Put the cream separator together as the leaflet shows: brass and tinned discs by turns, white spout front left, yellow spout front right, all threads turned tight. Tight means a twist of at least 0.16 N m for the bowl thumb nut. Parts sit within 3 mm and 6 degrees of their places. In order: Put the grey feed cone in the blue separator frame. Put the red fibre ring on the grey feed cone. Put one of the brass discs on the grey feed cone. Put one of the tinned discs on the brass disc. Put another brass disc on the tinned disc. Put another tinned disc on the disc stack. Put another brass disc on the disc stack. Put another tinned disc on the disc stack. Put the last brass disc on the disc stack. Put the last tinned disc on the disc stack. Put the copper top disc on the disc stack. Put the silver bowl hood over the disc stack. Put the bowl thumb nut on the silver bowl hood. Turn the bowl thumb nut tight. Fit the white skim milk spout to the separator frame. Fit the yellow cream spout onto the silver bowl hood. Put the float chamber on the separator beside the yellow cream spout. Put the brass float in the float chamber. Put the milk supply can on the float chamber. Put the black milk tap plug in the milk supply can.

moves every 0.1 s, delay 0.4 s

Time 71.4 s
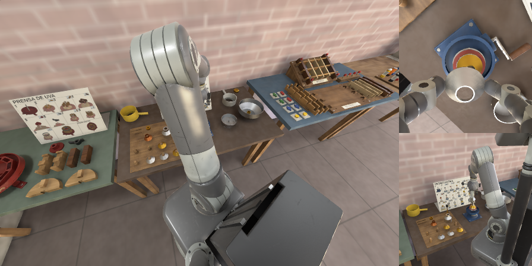C554 R504649397500600502538498593051t500461676i530594676m500536678r470594677e488534310

hold
R500502500500500499500
R499506501
R499513501
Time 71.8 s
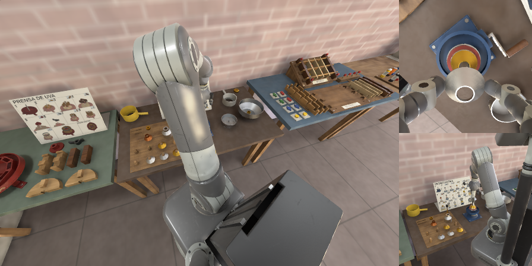C554 R505650398500600503538497593051t500461676i530594676m500536678r470594677e487534311

R500517500
R500519500
R500521500
R500522500
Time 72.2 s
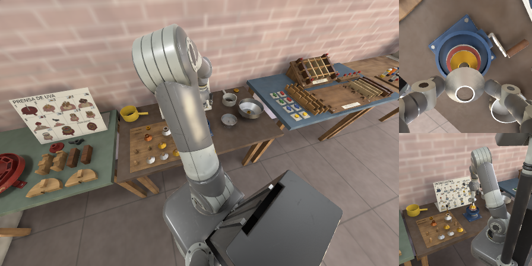C554 R505654398501600502538497593051t500461676i530594676m500536678r470594677e486535312

R500521500
R500519500
R500518500
R500514500
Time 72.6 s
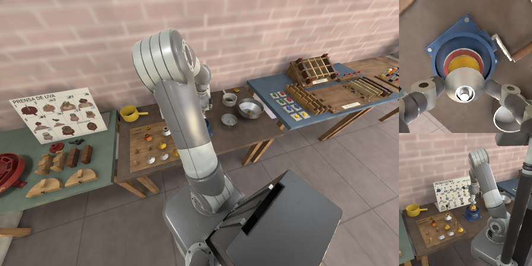C554 R505662398501600502538497593051t500461676i530594676m500535678r470594677e484538317

R500508500t500505499m500494499
R501504500t500502500m500498500
R500501500t500499500m500501500
R500500500t500498500m500502500
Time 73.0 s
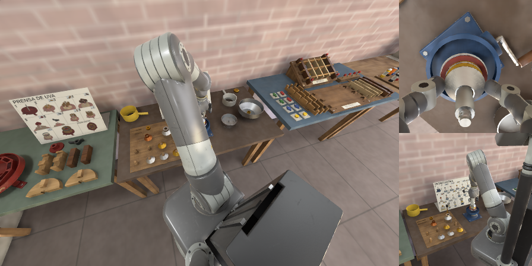C554 R505670398501600502537497593051t500461676i530594676m500535678r470594677e482541321

Rt500496500m500503500
Rm500503500
hold
Rt500499500i500510495m500502500r500510495
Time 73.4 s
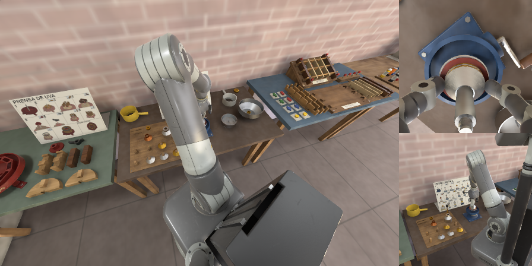C554 R505671398501600503537497593054t500459676i530594676m500537678r470594677e482541321

Ri500517491m500502500r500517491
Ri500517491r500521487
Ri500519487r500519487
Ri500514490r500514489
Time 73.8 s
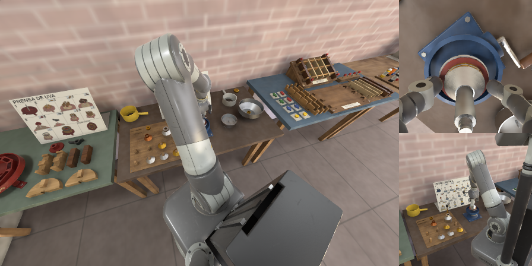C554 R505671398501600503537497593059t500457676i530596676m500539678r470596676e482541321

Ri500512491r500510492
R500499500t500499500m500501500
R500495500
R500488500i500501499
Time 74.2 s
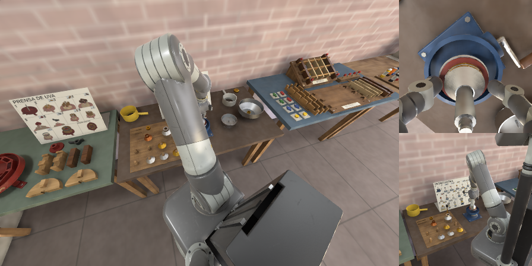C554 R505671398501600503537497593060t500457676i530618662m500541678r470619662e482541321

R499477499
R497468497e503489480
R494460492
R489457487i500502498
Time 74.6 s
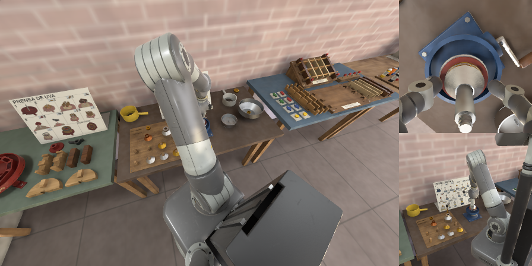C554 R505668398501600503538497593061t500456676i530624657m500541678r470624657e483540320

R484463481
R479474475
R473487469
R469498465
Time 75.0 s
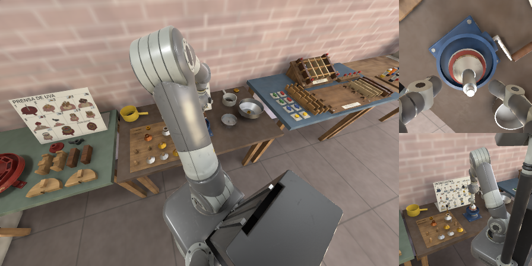C554 R502652395501600504538496593062t500456676i530623658m500541678r470624657e487533308

R468510463
R469518463
R470524465
R471528467
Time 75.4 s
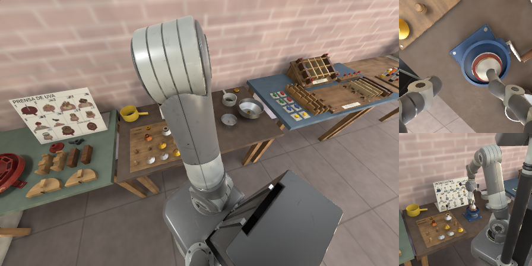C554 R491645382501600504538496593062t500456676i530623659m500541678r470624657e495527294

R474532469
R476534471500501500500
R477537474
R480539477500500501500
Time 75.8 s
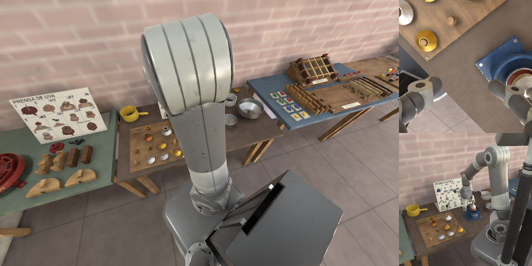C554 R478655366501600503538497593062t500456676i530623659m500541678r470624657e498526289

R485537481
R490532486e472510508
R494523492e480508507
R496514496
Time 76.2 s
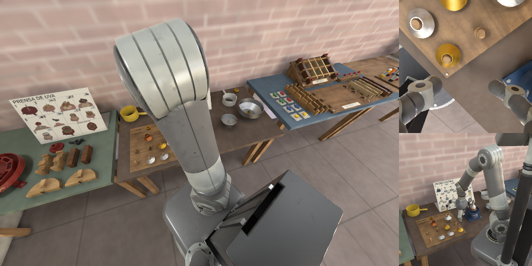C554 R468671354502600503538496592062t500456676i530623659m500541678r470624657e487528290

R499506499
hold
hold
hold
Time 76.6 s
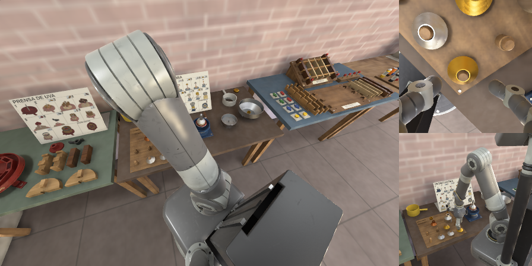C554 R464682350502600503538497592062t500456676i530623659m500541678r470624657e478532293

R501502500
R501506499
R501512499
R501517500
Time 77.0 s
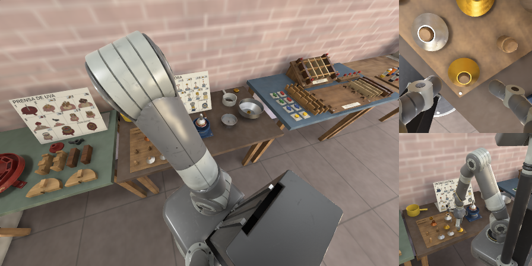C554 R464683350501600503538497592062t500456676i530623659m500541678r470624657e477532294

R501520500
R500519500
R500514499
R500509500
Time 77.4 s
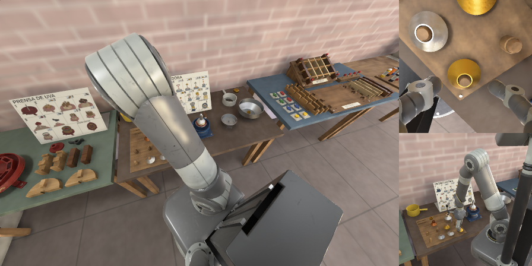C554 R465688350501600503538497592062t500456676i530623659m500541678r470624657e474534297

R500504500
hold
Rt500505500i500502498m500495500
hold
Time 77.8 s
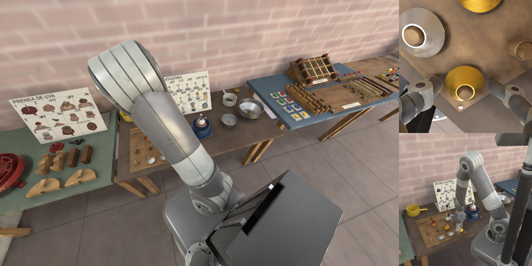C554 R465694350501600503538497592062t500456676i530623659m500541678r470624657e471537303

Rm500495500
Rt500505500m500495500
Rt500505500m500495500
Rt500505500m500495500
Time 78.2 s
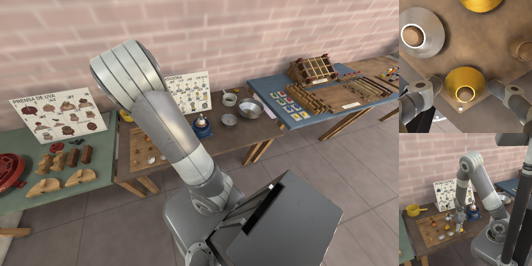C554 R465694350501600502538497592058t500457676i530622659m500539678r470624657e471537303

Rt500502499m500497499
Rt500505499i500500499m500493498r500496503
Rt500506499i500495504m500491498r500493506
Ri500492506r500492506
Rt500507499i500493506r500492506
Ri500495503r500492506
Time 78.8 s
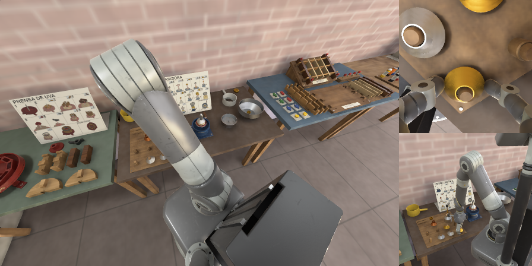C554 R465694350501600502538497592052t500459676i530622659m500535678r470624657e471537303

Ri500498501r500492505
Ri500497502r500492505
Ri500493504r500492505
R500499500r500492505
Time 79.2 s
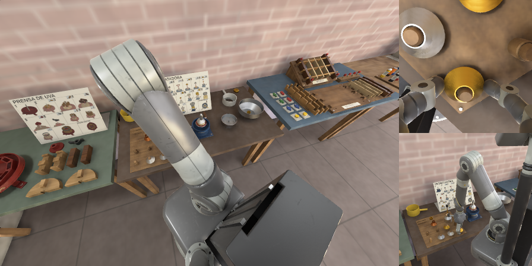C554 R465694350501600502538497592051t500460676i530611669m500534678r470615664e471537303

R500495500i500496502r500492505
R500488500i500496502m500491498r500491504
R501480500
R502471502i500496502r500495502
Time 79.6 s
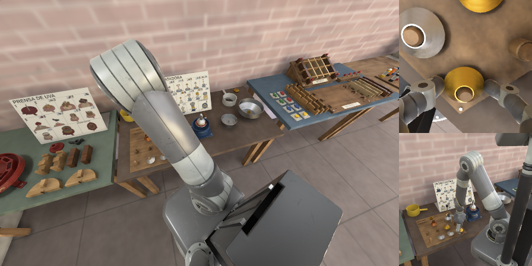C554 R465694350501600503538497592050t500460676i530605672m500534678r470606670e471537303

R504464505
R508459510i500497501
R513456516499501499500
R518456522i500497501
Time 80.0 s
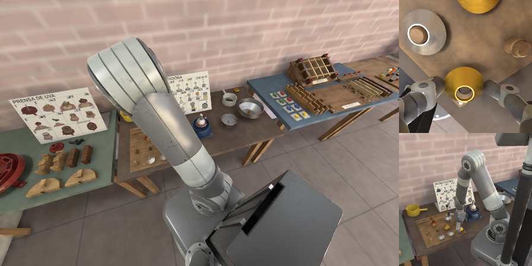C554 R465688350501600503538497592050t500460676i530601674m500534678r470596675e476533296

R521459526500501499500
R524462530500501500500
R526466532
R528470534499501499500
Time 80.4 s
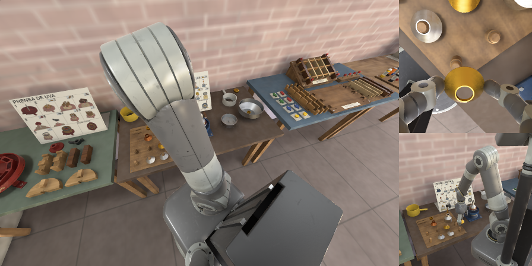C554 R469669355501600503539497592050t500460676i530597675m500534678r470595676e491527289

R530474536
R531479538500501499500
R532484539
R531491538500501500500
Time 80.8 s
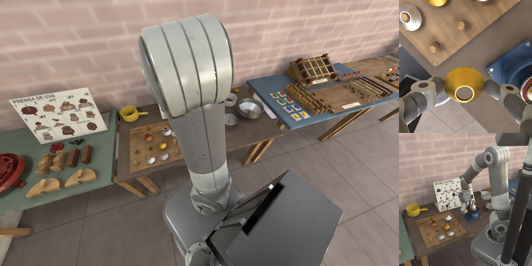C554 R480653368500600503540497592050t500460676i530596676m500534678r470595676e498526289

R529498536
R525505530501501499500
R519511522e486512524
R512513513
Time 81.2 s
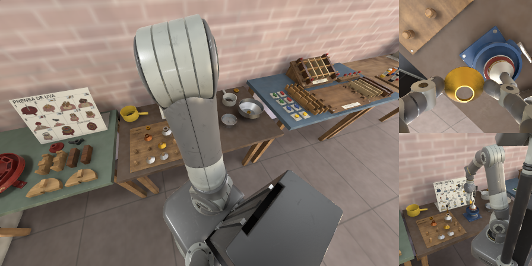C554 R494644385501600502541498591050t500460676i530596676m500534678r470595676e492529298

R506510507
R503506503
hold
hold
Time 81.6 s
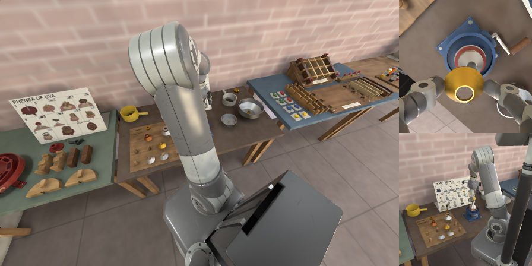C554 R504647396501600502542498591050t500460676i530596676m500534678r470595676e486534309

R500500500
hold
R500502500
R500505501
